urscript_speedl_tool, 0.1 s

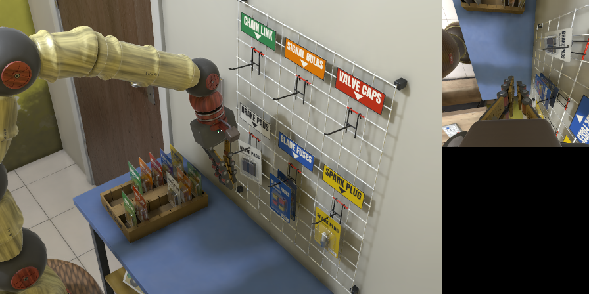R 9 925 1008, 21 98 -6, 79 -13 60, 6. Base. Camera 1249, -1 64 77, 100 1 0

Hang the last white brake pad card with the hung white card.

speedl(in_tool([0.225, -0.012, 0.055, 0.10, -0.01, -0.02]), a=5)
rq_move(240)
set_base([0.000, 0.000, 0.00])
